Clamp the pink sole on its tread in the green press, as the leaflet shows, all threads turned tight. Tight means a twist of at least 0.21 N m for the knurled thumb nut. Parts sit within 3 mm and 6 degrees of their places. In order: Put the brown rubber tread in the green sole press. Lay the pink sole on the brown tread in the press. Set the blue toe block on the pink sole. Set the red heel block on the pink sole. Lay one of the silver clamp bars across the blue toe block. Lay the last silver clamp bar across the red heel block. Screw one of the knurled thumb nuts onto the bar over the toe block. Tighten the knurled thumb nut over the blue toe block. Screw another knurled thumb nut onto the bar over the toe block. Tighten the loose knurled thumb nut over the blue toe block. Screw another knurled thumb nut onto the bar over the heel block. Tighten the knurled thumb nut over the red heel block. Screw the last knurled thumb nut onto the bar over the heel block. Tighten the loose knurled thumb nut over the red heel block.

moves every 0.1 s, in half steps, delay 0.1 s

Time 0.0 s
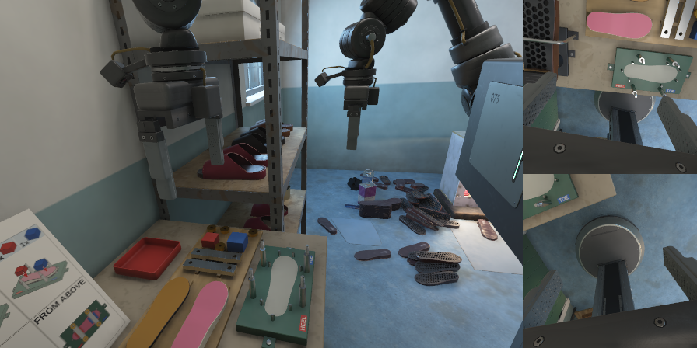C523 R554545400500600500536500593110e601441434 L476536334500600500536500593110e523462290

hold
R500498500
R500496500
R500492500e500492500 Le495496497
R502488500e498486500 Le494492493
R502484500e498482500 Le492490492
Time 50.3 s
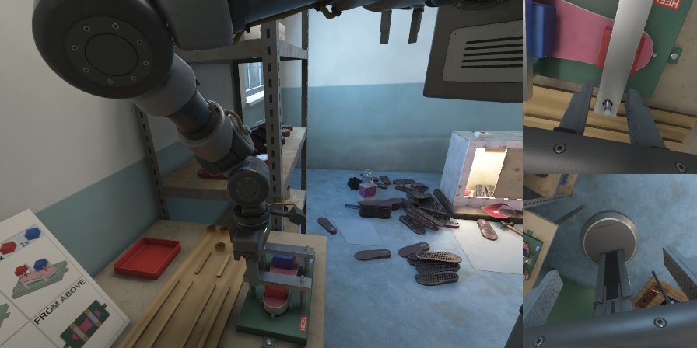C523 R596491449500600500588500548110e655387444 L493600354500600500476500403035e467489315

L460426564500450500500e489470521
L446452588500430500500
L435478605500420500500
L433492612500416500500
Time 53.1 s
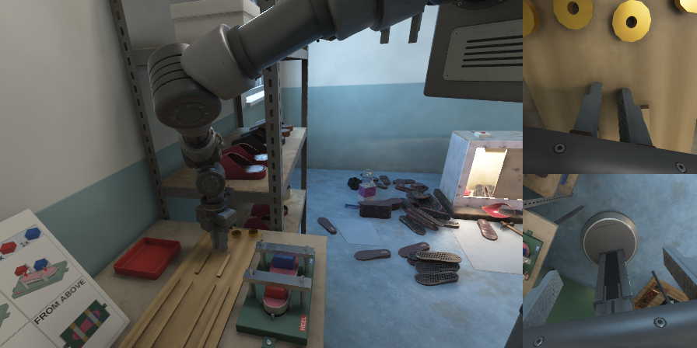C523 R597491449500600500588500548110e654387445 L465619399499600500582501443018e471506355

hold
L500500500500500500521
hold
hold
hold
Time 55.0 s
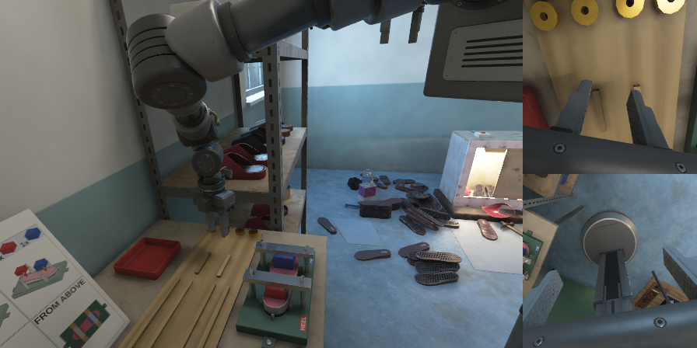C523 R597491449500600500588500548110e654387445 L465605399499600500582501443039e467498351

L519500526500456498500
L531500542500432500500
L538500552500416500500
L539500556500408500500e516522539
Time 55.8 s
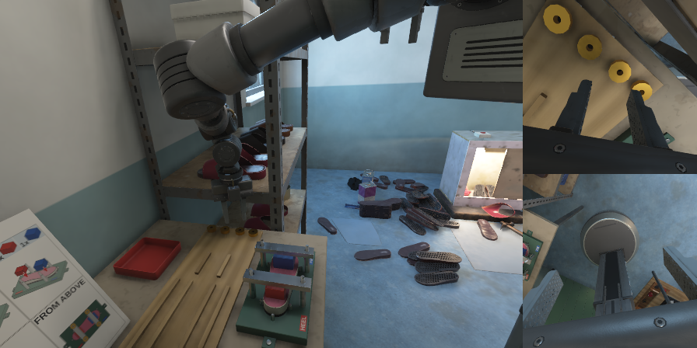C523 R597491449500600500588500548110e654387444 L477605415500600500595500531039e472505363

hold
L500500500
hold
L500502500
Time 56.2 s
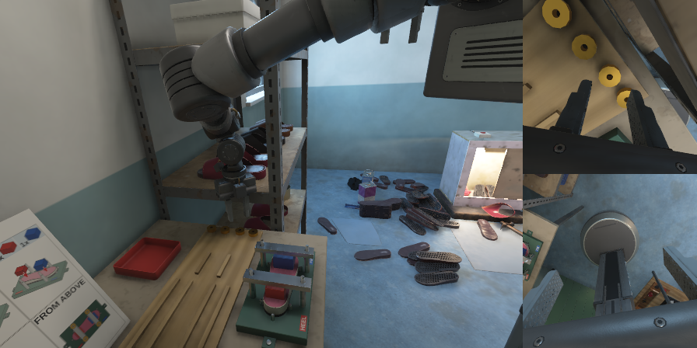C523 R597491449500600500588500548110e654387444 L478605417500600500590500543039e473506365

L500518500
L502534500
L502542500
L498540500
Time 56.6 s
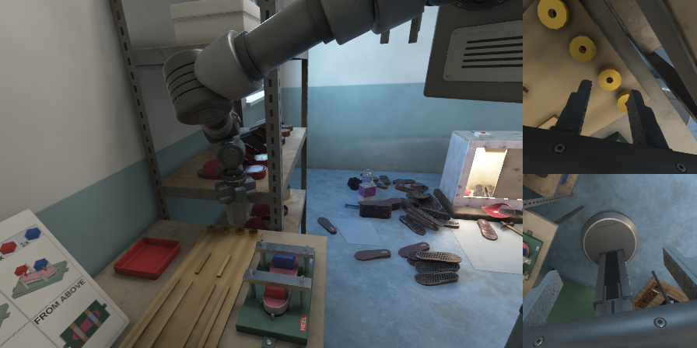C523 R597491449500600500588500548110e654387445 L478609417500600500590500543039e474508365

L500532500
L500524500
L500520498
L500520498500500500479
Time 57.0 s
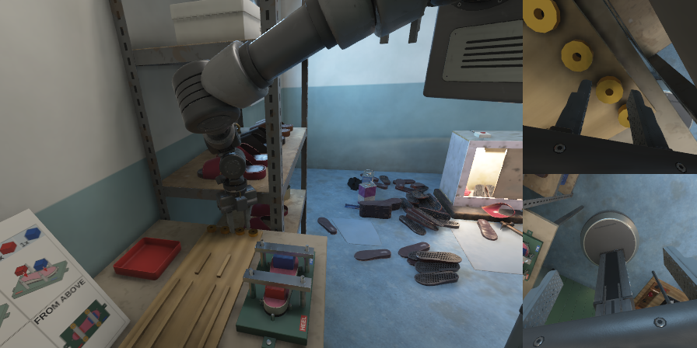C523 R597491449500600500588500548110e654387445 L478616417500600500590500543039e477512367

L500512500
hold
L500500500
hold
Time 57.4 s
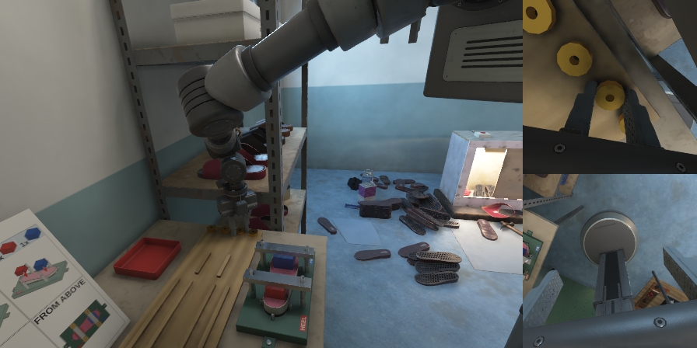C523 R597491449500600500588500548110e654387445 L478619417500600500590500543029e478514368

hold
L500482500
L500460500
L500428500
L504408493500498500500e469446475
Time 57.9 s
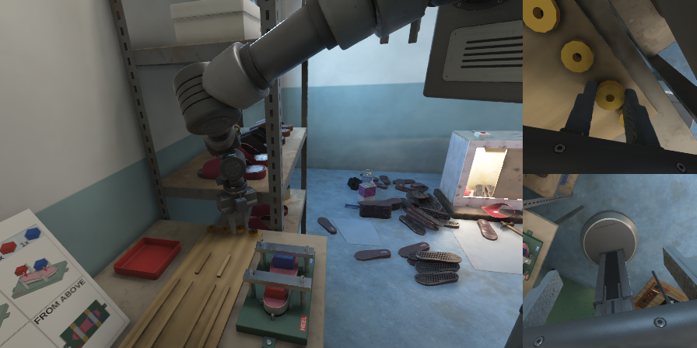C523 R597491449500600500588500548110e654387445 L478615417500600500590500543029e476512366

L512400474500492500500e466442461
L523408451500484500500
L535434425500476498500
L545462406500470498500
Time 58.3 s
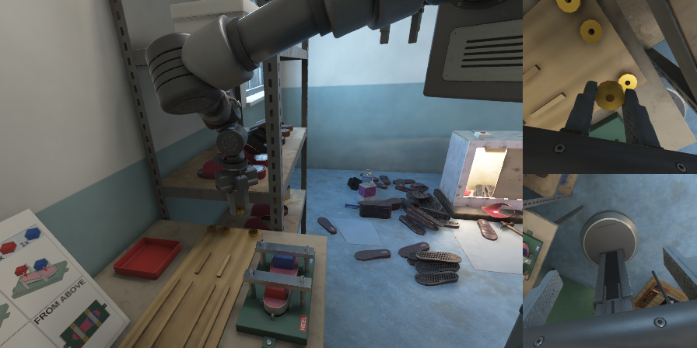C523 R597491449500600500588500548110e654387445 L480596412499600501588500548029e469501358

L551486397500466498500
L552496394500464498500
L549504397500466498500
L544508411500472498500
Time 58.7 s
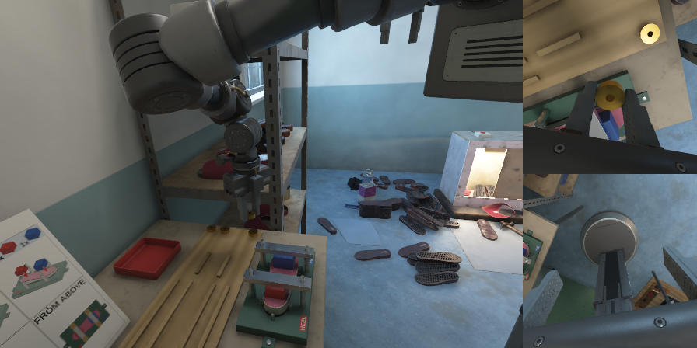C523 R597491448500600500588500548110e654387445 L490591392500600501574500567029e467499341

L529518443500482498500e501498465
L514528474498490500500
L502522493
L500508500500500500500
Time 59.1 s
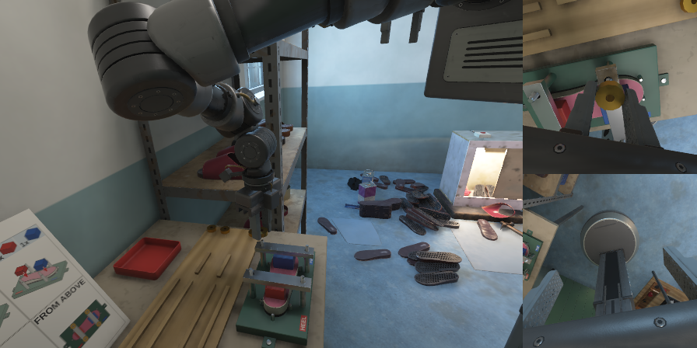C523 R597491448500600500588500548110e655387444 L496594379500600501563500578029e467499332

hold
hold
L501502498
L500504500
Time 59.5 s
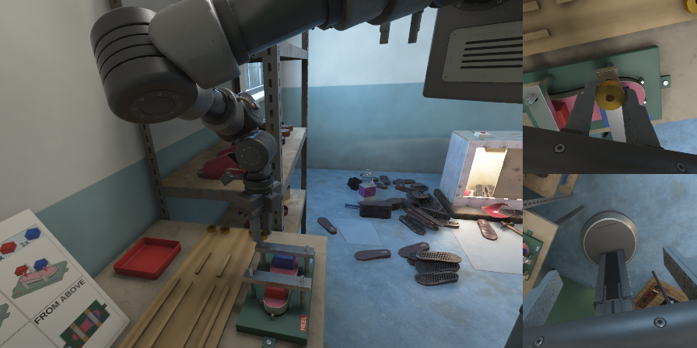C523 R597491449500600500588500548110e655387444 L496595379500600501563500578029e467499332

L500508502
L500510502
L500514500
L500514500
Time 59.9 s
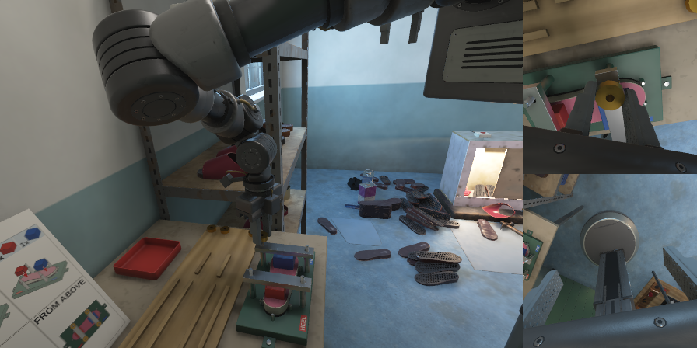C523 R597491449500600500588500548110e655387444 L496597379500600500563500578029e467500332

hold
hold
hold
L502500500500548500500
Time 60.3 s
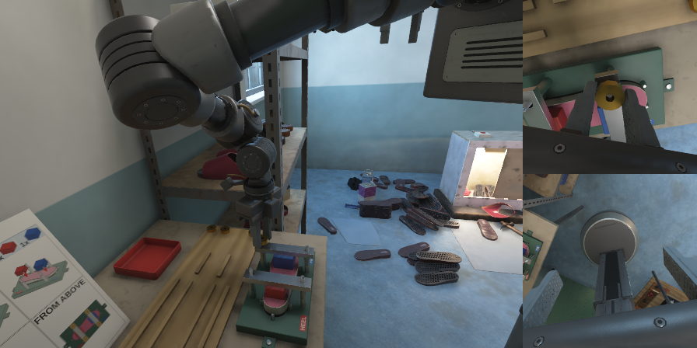C523 R597491449500600500588500548110e655387444 L496599379500600500563500578029e468501332

L502500500500596500500
L502500500500616500500
L502500500500618500500
L500500500500620500500e498490507
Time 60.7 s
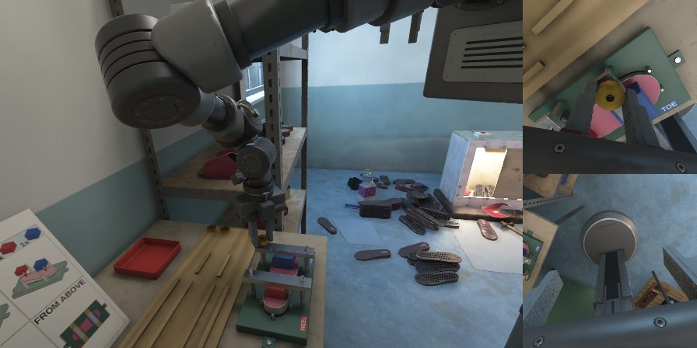C523 R597491449500600500588500548110e655387444 L496599379500600500594500534029e467501332

L500500500500618502500
L500500500500618502500
L500500500500620502500
L500500500500618502500
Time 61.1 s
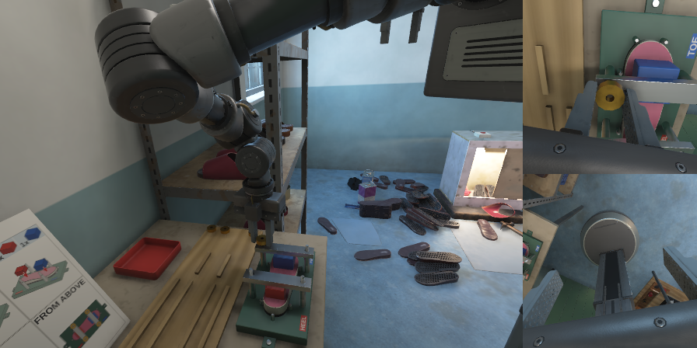C523 R597491449500600500588500548110e654387445 L496599379500600500587500450029e467499333

L500500500500618502500
L500500500500618502500e498494507
L500500500500620502500
L500500500500618502500
